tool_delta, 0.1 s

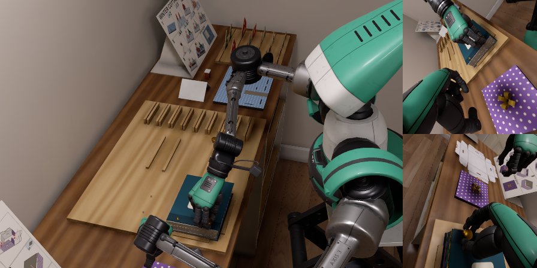R 25 1046 1005, 1 100 1, -61 2 -80, 15, tips 16 33 124, 24 63 125, 6 62 125, -10 43 56, -22 42 51. L -112 984 833, -29 95 7, -27 -1 -96, 18, tips 17 -23 107, 17 -70 108, 6 -44 74, -10 -40 66, -21 -39 59. Base. Camera 1923, 0 60 80, 100 0 0

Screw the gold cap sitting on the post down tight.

R501499499500500551485t501511497i499494498m500492498r500500500l501500501 L500499500500500500499t500500500i501500500m500500500r500500499l500500499 B500500500
